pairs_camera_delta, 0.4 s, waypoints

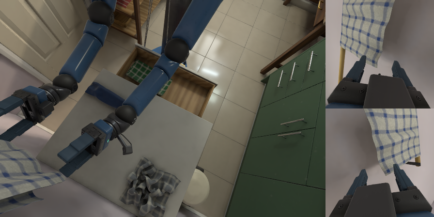R -398 45 362, -21 58 -78, 23 -75 -62, 71. L -227 130 352, -43 47 -77, -39 67 63, 71. Base. Camera 1521, 8 -30 -95

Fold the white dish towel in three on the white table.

R: position x=-3 y=+2 z=-31 | L: position x=-3 y=+2 z=-29 rotation rx=+0.2 ry=+0.1 rz=+0.0 | base forward=+0 left=+0 turn_left=+0.0
